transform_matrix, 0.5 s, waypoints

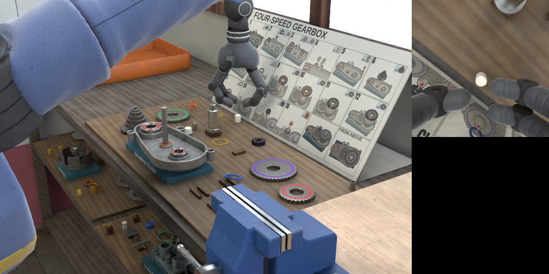R 878 -82 59, 0 0 -100, -26 97 0, 19, tips 0 -22 159, 15 20 160, -15 20 160. Base. Camera -299 -922 597, 71 58 -40, 62 -78 -2
matrix: -0.966 -0.259 0.002 0.878 -0.259 0.966 -0.004 -0.082 -0.001 -0.004 -1.000 0.059; gripper: 0.019; thumb: 0.000 -0.022 0.159; index: 0.015 0.020 0.160; middle: -0.015 0.020 0.160
base: 0.000 0.000 0.000

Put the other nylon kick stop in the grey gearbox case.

matrix: -0.966 -0.259 0.001 0.879 -0.259 0.966 -0.003 -0.082 0.000 -0.003 -1.000 0.021; gripper: 0.021; thumb: 0.000 -0.023 0.159; index: 0.015 0.021 0.160; middle: -0.015 0.021 0.160
